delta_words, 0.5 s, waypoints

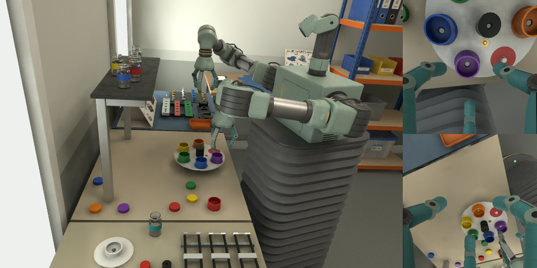R 39 432 1374, 0 100 0, 68 0 -73, 73, tips 0 -44 146, 39 22 146, -38 22 146. L 119 589 1120, -6 100 4, -49 -6 87, 73, tips 0 45 146, 39 -22 147, -38 -22 147. Base. Camera 1539, 3 44 90, 100 -7 0

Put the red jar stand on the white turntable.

R right 0 open 1t500499500i501501500m500500500 L down 1 open 1t500500500i500500500m500499500 B499493425
